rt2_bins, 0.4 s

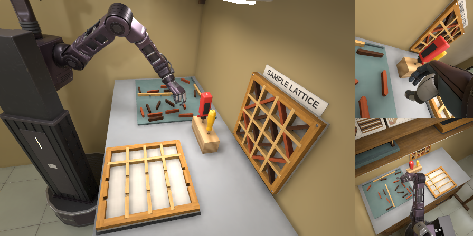R 97 -643 120, -5 -7 -100, -44 -89 8, 19, tips 13 23 104, 20 55 105, 6 55 106, -9 34 55, -18 33 50. Base. Camera -668 -736 614, 79 10 -61, 16 -99 5

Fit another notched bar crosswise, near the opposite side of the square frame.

0 192 100 127 121 130 181 194 128 128 128 128 128 128 128 128 128 128 128 128 128 128 128 128 128 128
